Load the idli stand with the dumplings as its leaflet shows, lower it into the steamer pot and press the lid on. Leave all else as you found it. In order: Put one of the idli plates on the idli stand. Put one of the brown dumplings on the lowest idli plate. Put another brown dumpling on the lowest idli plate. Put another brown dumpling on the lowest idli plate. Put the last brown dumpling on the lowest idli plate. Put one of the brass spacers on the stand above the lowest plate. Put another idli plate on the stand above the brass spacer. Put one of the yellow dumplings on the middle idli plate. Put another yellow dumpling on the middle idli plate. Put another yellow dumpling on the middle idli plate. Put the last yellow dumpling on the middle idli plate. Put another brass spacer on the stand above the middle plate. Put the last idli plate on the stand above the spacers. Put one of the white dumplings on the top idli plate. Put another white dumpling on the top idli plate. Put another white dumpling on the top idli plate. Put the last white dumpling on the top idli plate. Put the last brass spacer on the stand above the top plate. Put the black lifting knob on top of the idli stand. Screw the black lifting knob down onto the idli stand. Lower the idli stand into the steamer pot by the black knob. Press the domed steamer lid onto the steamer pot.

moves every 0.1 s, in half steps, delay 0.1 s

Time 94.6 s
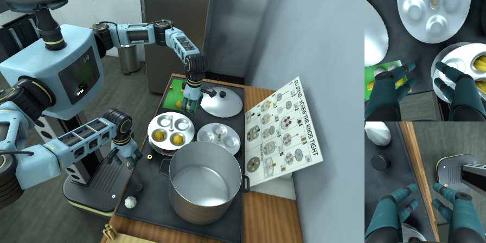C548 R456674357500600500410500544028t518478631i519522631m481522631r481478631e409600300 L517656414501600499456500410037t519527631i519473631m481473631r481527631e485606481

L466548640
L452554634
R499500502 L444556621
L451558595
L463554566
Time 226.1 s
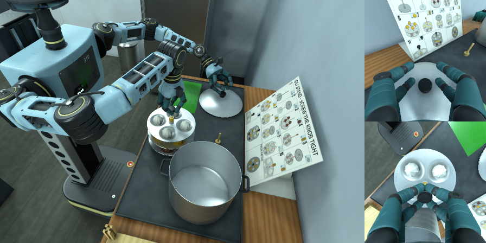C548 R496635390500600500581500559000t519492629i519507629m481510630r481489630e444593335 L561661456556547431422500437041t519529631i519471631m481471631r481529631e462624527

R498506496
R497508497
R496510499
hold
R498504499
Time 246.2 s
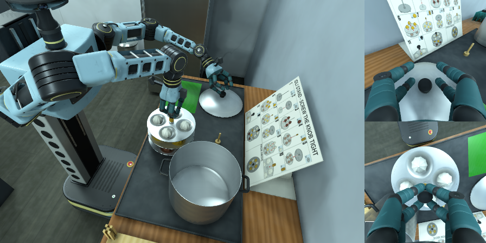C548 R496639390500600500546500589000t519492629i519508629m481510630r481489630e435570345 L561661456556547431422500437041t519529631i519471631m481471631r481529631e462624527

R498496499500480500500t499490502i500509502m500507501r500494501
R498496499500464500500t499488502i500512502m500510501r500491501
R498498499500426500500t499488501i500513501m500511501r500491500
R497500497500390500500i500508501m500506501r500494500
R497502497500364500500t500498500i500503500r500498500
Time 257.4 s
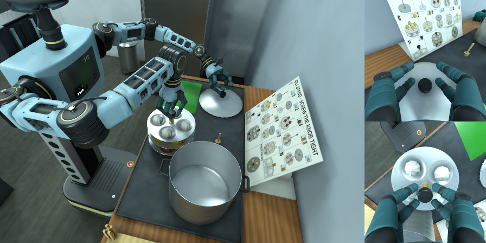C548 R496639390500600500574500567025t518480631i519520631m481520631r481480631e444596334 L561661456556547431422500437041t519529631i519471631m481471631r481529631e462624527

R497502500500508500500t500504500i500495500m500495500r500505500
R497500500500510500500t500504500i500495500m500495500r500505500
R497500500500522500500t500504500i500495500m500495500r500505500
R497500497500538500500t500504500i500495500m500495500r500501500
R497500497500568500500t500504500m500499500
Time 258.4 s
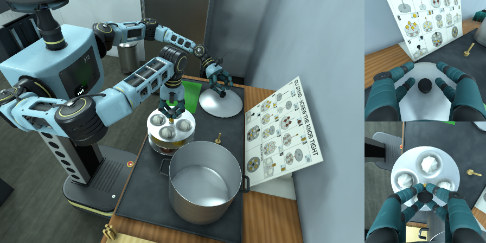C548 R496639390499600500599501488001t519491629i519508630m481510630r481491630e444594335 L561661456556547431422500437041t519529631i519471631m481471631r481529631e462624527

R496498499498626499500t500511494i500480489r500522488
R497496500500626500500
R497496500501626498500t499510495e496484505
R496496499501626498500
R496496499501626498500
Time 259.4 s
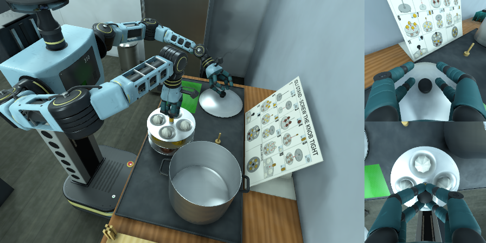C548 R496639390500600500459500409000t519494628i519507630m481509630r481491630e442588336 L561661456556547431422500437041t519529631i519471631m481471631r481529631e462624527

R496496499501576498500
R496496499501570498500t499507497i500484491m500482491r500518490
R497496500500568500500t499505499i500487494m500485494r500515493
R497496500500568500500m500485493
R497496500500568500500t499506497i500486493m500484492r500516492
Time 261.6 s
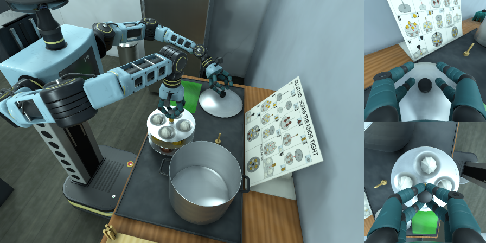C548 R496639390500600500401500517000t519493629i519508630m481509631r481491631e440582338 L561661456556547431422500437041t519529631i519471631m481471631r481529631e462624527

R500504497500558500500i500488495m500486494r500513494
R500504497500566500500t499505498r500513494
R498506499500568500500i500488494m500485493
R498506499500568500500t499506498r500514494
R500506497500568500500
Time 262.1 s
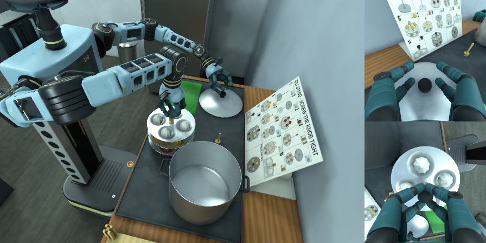C548 R496639390500600500418500557000t519492629i519507630m481510631r481493630e439580338 L561661456556547431422500437041t519529631i519471631m481471631r481529631e462624526

R500506497500570500500
R498508499500570500500i500489495r500511494
R498508499500570500500
R498508499500570500500t500505498i500491496m500486494r500510495
R498508499500566500500e497486513
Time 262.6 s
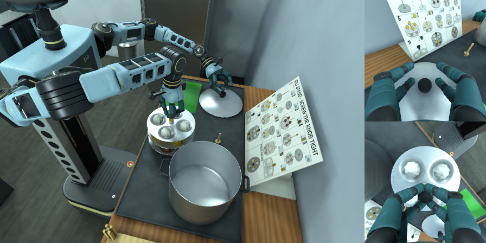C548 R496639390500600500450500587000t519492629i519506629m481510631r481494630e438578339 L561661456556547431422500437041t519529631i519471631m481471631r481529631e462624526

R500508497500548500500
R500508497
R500508497500500500500
R501506498499482502500
R501506498499472502500
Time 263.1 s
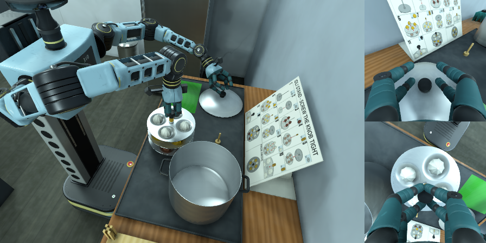C548 R496640390501600500476500597000t519492629i519505629m481510631r481494629e437576340 L561661456556547431422500437041t519529631i519471631m481471631r481529631e462624526

R500504500500470500500
R498504499500478500500
Rm500488495r500510496
Rt499504499i500492496m500489495r500510496
Rr500509496
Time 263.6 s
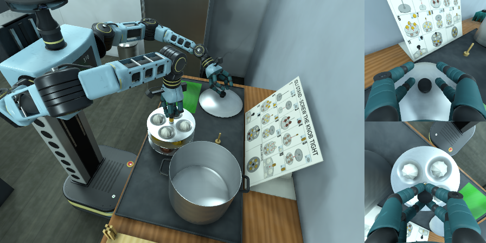C548 R496639390500600500459500591000t520493629i519507629m481508630r481493630e438577340 L561661456556547431422500437041t519529631i519471631m481471631r481529631e462624526

Rt499503499i500492497m500490496
Ri500493497m500491496r500508496
R498500499t499502499i500494498m500492497r500507497
hold
hold
Rm500492496
R498500499
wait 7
R498502499500488500500
R500504497500478500500t499499500i500498499m500497498r500503498
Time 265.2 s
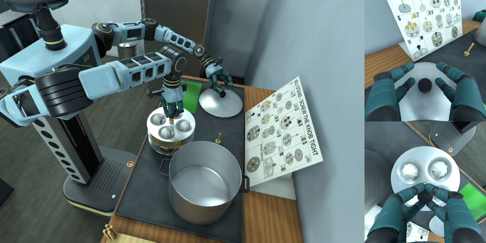C548 R496639390500600500458500591000t520493629i519507630m481508630r481492630e438577340 L561661456556547431422500437041t519529631i519471631m481471631r481529631e462624527

R500506497500470500500t499491501i500508501m500506500r500493500
R500506497500468500500t499485502i500514501m500514501r500486501
R500504497500472500500t499484502i500516501m500516501r500485501
R498504499500476500500t499489501i500516502m500516501r500486501
R497500500500484500500t500496500i500511501m500508500r500494500
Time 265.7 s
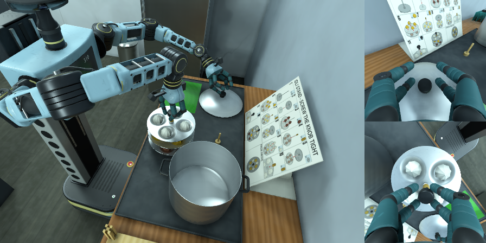C548 R497640389500600500441500580024t519479631i519519630m481520631r481480631e438578340 L561661456556547431422500437041t519529631i519471631m481471631r481529631e462624526

Ri500503500m500502500r500499500
Rt500501500i500499500m500499500
Rm500498500
Ri500498500
hold
Rt500495500i500504500m500505500r500495500
hold
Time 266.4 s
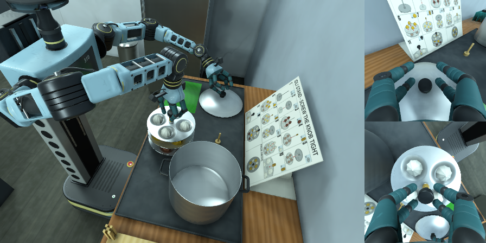C548 R497640390500600500436500577030t519477631i519523631m481523631r481477631e439578339 L561661456556547431422500437041t519529631i519471631m481471631r481529631e462624527

hold
Rm500502500
Ri500501500
R497496497
R497482497500498500500
R498458499499492502500
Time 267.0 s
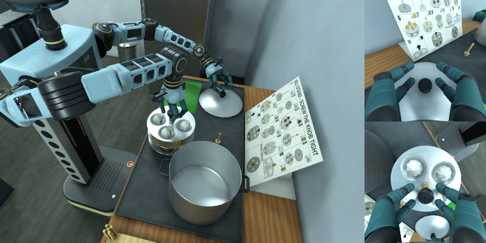C548 R496640390500600500436500577039t519472631i519528631m481528631r481472631e438578339 L561661456556547431422500437041t519529631i519471631m481471631r481529631e462624527

R500450500489468509500
R500460500476434519500
R500476503463404524500
R500486503456388523500
R499488504450382518500
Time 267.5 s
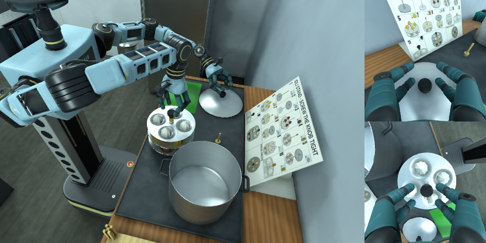C548 R497632389494599487415502553040t519472631i519528631m481528631r481472631e441578347 L561661456556547431422500437041t519529631i519471631m481471631r481529631e462624527

R496488502445380508500
R494488500444380497500e480464525
R494490498447380488500
R494490498449382479500
R493490496456382472500
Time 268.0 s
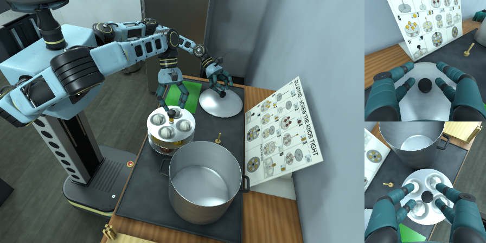C548 R498630389518586452406502467040t519472631i519528631m481528631r481472631e440573356 L561661456556547431422500437041t519529631i519471631m481471631r481529631e462624527

R493498496465394470500
R493514496476416473500
R494522498485444481500
hold
R497508500498488496500
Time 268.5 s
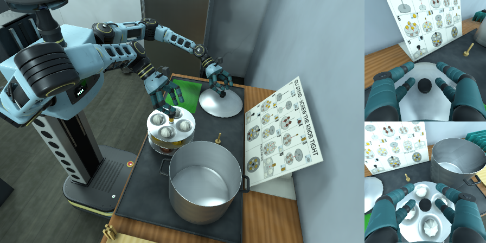C548 R498630389566565464452500412040t519472631i519528631m481528631r481472631e431566344 L561661456556547431422500437041t519529631i519471631m481471631r481529631e462624527

hold
hold
R497498497
R497500497
R497514497
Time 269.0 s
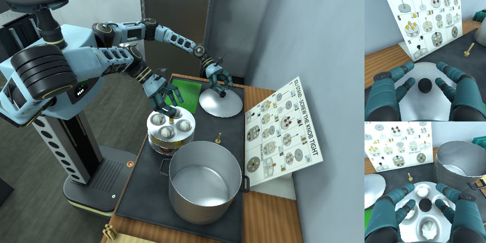C548 R498631389569564467456500410040t519472631i519528631m481528631r481472631e431566343 L561661456556547431422500437041t519529631i519471631m481471631r481529631e462624527

R496530499
R497540500
R497538500
R498530499
R497518497
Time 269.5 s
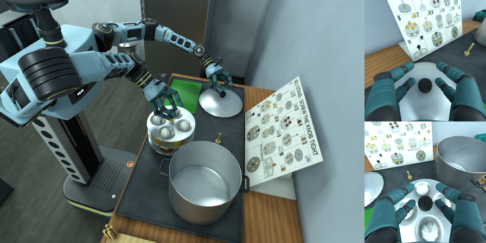C548 R498638389569564466456500410040t519472631i519528631m481528631r481472631e433569344 L561661456556547431422500437041t519529631i519471631m481471631r481529631e462624527

R497510497
hold
hold
hold
Rm500492500r500509500
Rm500486499r500514499
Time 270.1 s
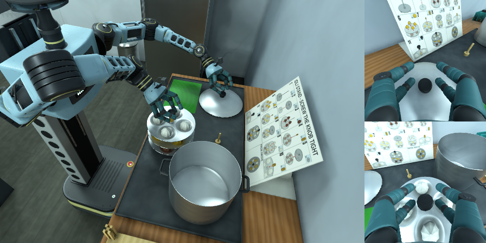C548 R498640389569564467456500410040t519472631i519528631m481528631r481472631e434569344 L561661456556547431422500437041t519529631i519471631m481471631r481529631e462624527

Rm500481495r500519495
Rm500482494r500518494
Rm500482492r500518492
Rm500483492r500517492
Rm500483492r500517492
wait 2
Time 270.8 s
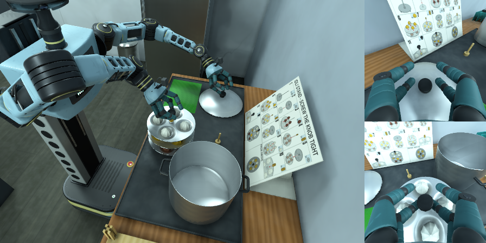C548 R498640389569564466456500410040t519472631i519528631m481515629r481485629e434569344 L561661456556547431422500437041t519529631i519471631m481471631r481529631e462624527

hold
hold
R494496500
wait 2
R494484500
R494468500e487486499
R496442499
R494418500
R493390502
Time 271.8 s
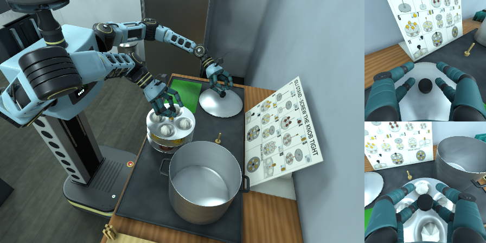C548 R498633389569564466456500410040t519472631i519528631m481515629r481485629e431566343 L561661456556547431422500437041t519529631i519471631m481471631r481529631e462624527

R494374500
R494368500
R494368500
R494368498
R495372493e472478502
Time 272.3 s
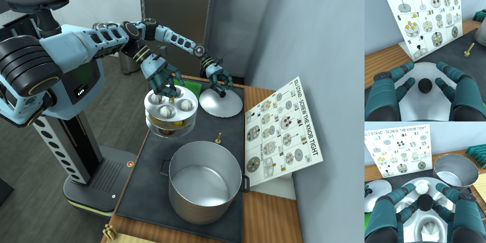C548 R498609389569564467456500410040t519472631i519528631m481515629r481485629e424562341 L561661456556547431422500437041t519529631i519471631m481471631r481529631e462624527

R505386473e474484493
R519406448e479494479
R533438417e486508461
R541468398e490520451
R546488389e494526447
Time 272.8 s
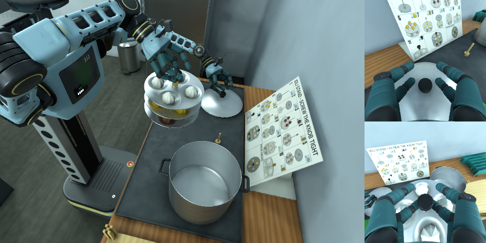C548 R502590379569564467456500410040t519472631i519528631m481515629r481485629e419559337 L561661456556547431422500437041t519529631i519471631m481471631r481529631e462624527

R548494388e495528451
R546494389e497528455
R545494391e499530459
R544494389e500530463
R544494389e504528469
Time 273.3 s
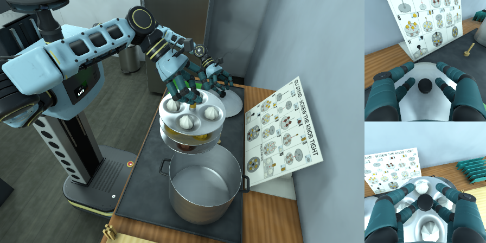C548 R515590353569564467456500410040t519472631i519528631m481515629r481485629e417567324 L561661456556547431422500437041t519529631i519471631m481471631r481529631e462624527

R542494394500500500500e507528474
R540494399e509526481
R531498418e509522487
R522498442e509516492
R509496471e508508497
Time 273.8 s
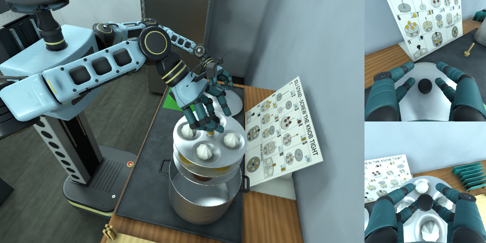C548 R525591332569564466456500410040t519472631i519528631m481515629r481485629e418572319 L561661456556547431422500437041t519529631i519471631m481471631r481529631e462624527

Re506504500
R495492503
hold
hold
hold
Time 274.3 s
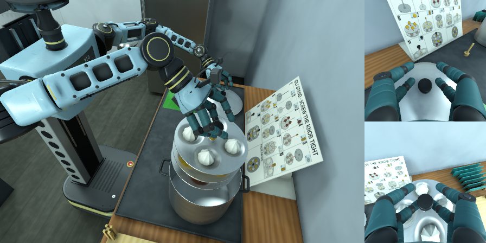C548 R525591331569564466456500410040t519472631i519528631m481515629r481485629e418572319 L561661456556547431422500437041t519529631i519471631m481471631r481529631e462624527

hold
hold
R493492505
R492492506
hold
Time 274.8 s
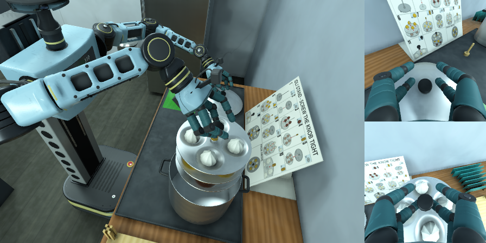C548 R526592331569564466456500410040t519472631i519528631m481515629r481485629e418572319 L561661456556547431422500437041t519529631i519471631m481471631r481529631e462624527

hold
hold
hold
hold
hold
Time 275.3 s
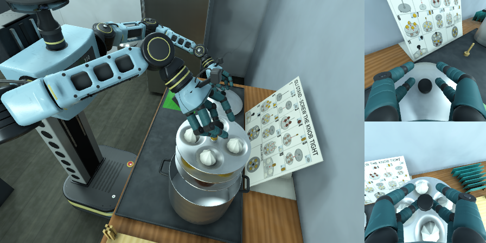C548 R526592331569564466456500410040t519472631i519528631m481515629r481485629e418572319 L561661456556547431422500437041t519529631i519471631m481471631r481529631e462624527

hold
R492490501502500501500
hold
R493492502
hold
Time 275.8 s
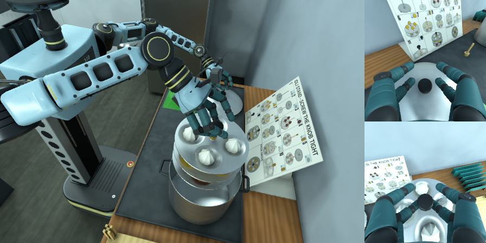C548 R526591331569564467456500410040t519472631i519528631m481515629r481485629e418572319 L561661456556547431422500437041t519529631i519471631m481471631r481529631e462624527

hold
hold
hold
hold
hold
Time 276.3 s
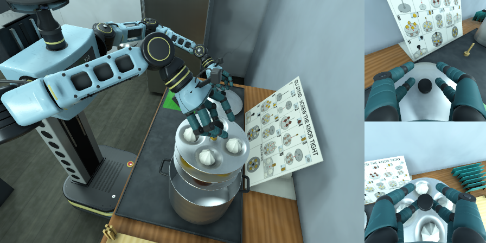C548 R526591331569564467456500410040t519472631i519528631m481515629r481485629e418572319 L561661456556547431422500437041t519529631i519471631m481471631r481529631e462624527

hold
hold
hold
hold
hold
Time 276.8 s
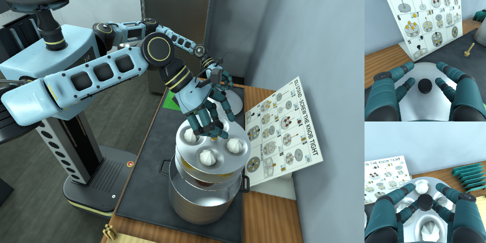C548 R526592331569564467456500410040t519472631i519528631m481515629r481485629e419572319 L561661456556547431422500437041t519529631i519471631m481471631r481529631e462624527

R498500499
R504512495
R504538495
R500562497
R496580499
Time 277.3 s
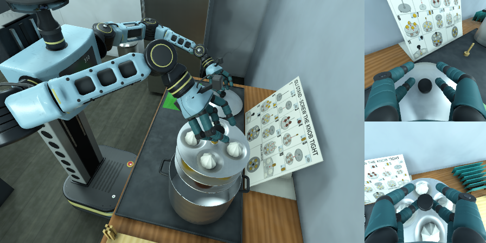C548 R527598330569564467456500410040t519472631i519528631m481515629r481485629e419575318 L561661456556547431422500437041t519529631i519471631m481471631r481529631e462624527

R494588500e505524486
R493588502e505522488
R492590503e509524489
R492588503e511526491
R493588502e514528491
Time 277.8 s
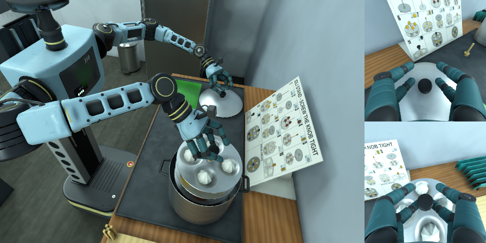C548 R527617330569564467456500410040t519472631i519528631m481515629r481485629e420579315 L561661456556547431422500437041t519529631i519471631m481471631r481529631e462624527

R494586500e515528495
R494578500e517528496
R493562502e514522499
R492542503
R492528503
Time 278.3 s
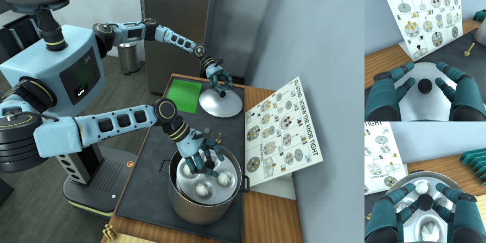C548 R527636330569564467456500410040t519472631i519528631m481515629r481485629e422585313 L561661456556547431422500437041t519529631i519471631m481471631r481529631e462624527

R492520503
R493510502
hold
hold
hold
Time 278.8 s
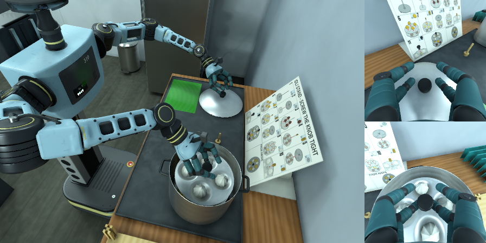C548 R526639331569564467456500410040t519472631i519528631m481514629r481485629e423586313 L561661456556547431422500437041t519529631i519471631m481471631r481529631e462624527

R500506497500500500500m500487495r500513495 L500514497
Rm500496499r500504499 L498528499
R493502502t500499500i500501500m500501500r500499500 L500534500
R485494505t500496500i500504500m500503500r500497500 L500532500
R464462514t500497500i500503500m500504500r500496500 L498526499
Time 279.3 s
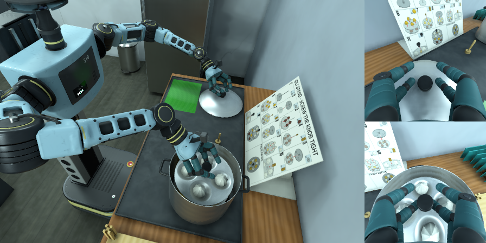C548 R526639331569564467456500410041t519472631i519528631m481516629r481484629e423587313 L561665456556547431422500437041t519529631i519471631m481471631r481529631e462626526

R449432522t500499500i500501500 L497516497
R453434520 L496506499
R467460514m500500499r500501499
R489488504m500507501r500493501
Rm500509502r500492502
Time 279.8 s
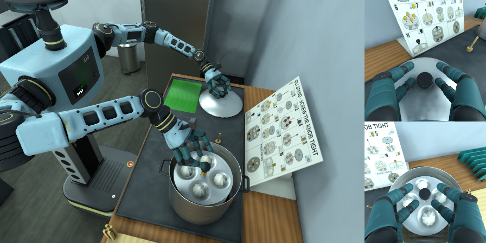C548 R519629334569564467456500410044t519470631i519530631m481520629r481480629e417583311 L561668456556547431422500437041t519529631i519471631m481471631r481529631e462627525

Rm500508502r500492502
Rm500505501r500495501
Rm500503500
Rm500502500r500498500
L496496502
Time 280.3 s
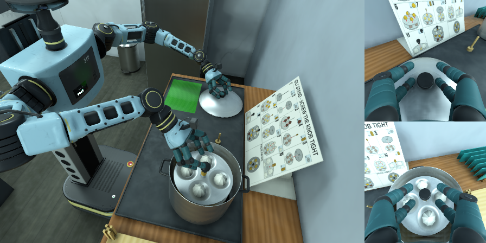C548 R519629334569564467456500410044t519470631i519530631m481529631r481471631e417583311 L561668456556547431422500437041t519529631i519471631m481471631r481529631e462627525

hold
R497498497
hold
hold
hold
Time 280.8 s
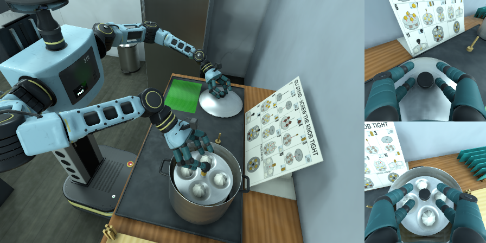C548 R519629334569564467456500410044t519470631i519530631m481529631r481470631e417583311 L561668456556547431422500437041t519529631i519471631m481471631r481529631e462627526

Lm500508500r500492500
Lm500513499r500486499
Lm500519495r500481495
Lm500518494r500481494
Lm500518494r500482494
Lm500518493r500482493
hold
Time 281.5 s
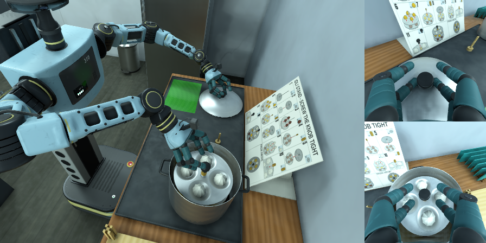C548 R519630334569564467456500410044t519470631i519530631m481529631r481470631e417583311 L561668456556547431422500437041t519529631i519471631m481479631r481522631e462627525

hold
Lr500484494
hold
hold
R486484477500498500500 L497476497
R473468452500496500500 L495454490
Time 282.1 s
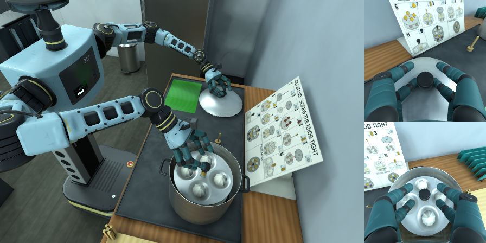C548 R519629334569564467456500410044t519470631i519530631m481529631r481470631e417583311 L561668456556547431422500437041t519529631i519471631m481481630r481520631e462627526

R453452417500492500500e422508456 L488426471
R439444388500488500500e400520447 L481408449500502500500
R430440370500486500500e389534448 L473402421500504500500
R429440366500486500500e391546455 L469408401
R429440366500486500500e403552465 L467416389500504500500
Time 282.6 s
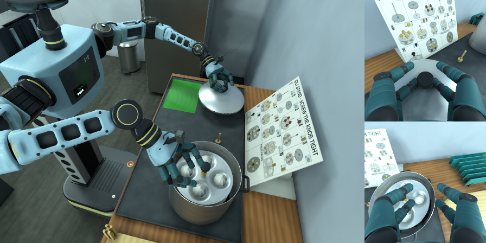C548 R507617311572564473464500407044t519470631i519530631m481529631r481470631e395588300 L558650444554547431421500438041t519529631i519471631m481481630r481520630e464620525

R430444370500486500500e418550476 L467418386500506500500
R440464389500488500500 L464420386
R453488417500492500500 L464418386498506499500
R473500452 L464420386
R487502478 L462422385498506499500
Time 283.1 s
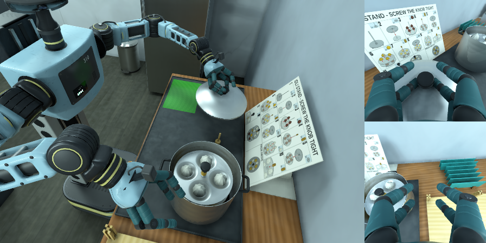C548 R496611290574564479472501404044t519470631i519530631m481529631r481470631e383597296 L552635422552547429419500441041t519529631i519471631m481481630r481520630e470615519

L464428383e542468431
L462432382500506500500e540466424
L461440378e538464414
L459446374500506500500
L460454372
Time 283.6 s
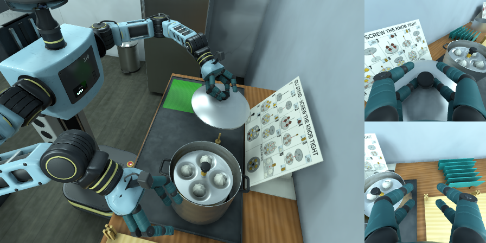C548 R496611288574564479472500404044t519470631i519530631m481529631r481470631e382598296 L544620392549547427417500444041t519529631i519471631m481482630r481520630e481607499

L459460371498506499500
L460468369
L458476368498506499500
L458484368
L458488368498506499500
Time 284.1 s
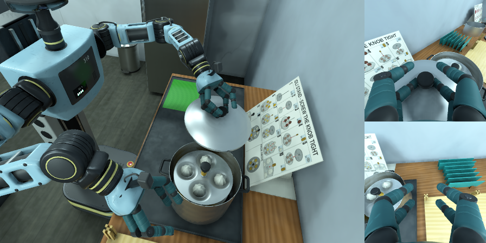C548 R496611288573564479472500404044t519470631i519530631m481529631r481470631e382598296 L537614366547547425415500447041t519529631i519471631m481482630r481520630e484603481

L458492368
L458492368498506499500
L457498372
L461508384498504499500
L470522416498504499500
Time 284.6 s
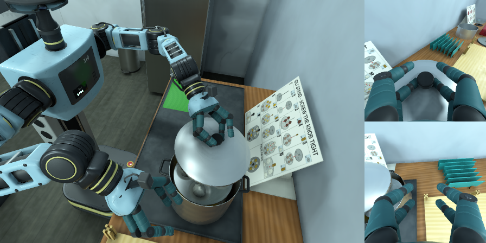C548 R496611288573564479472500404044t519470631i519530631m481529631r481470631e382598296 L528613337544547423413500451041t519529631i519471631m481482630r481520630e480601453

L481534449
L492528479
hold
hold
L496498505500500500500
